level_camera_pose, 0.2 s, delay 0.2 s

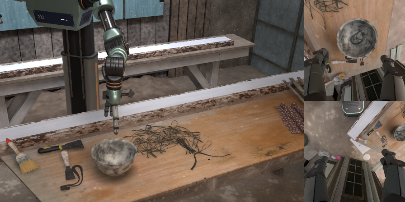R -649 392 1444, 0 100 0, 94 0 -33, 126, tips 0 -75 146, 12 74 147, -12 74 147. L -139 757 1296, -6 100 -5, 28 -3 -96, 126, tips 0 75 145, 12 -74 147, -12 -74 146. Camera 987, 1 45 89, 100 -3 0
R338598611500600500594500467126t500500500i500500500m500500500 L465689574494600495528497404126t500500500i500500500m500500500

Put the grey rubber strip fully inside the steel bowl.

done
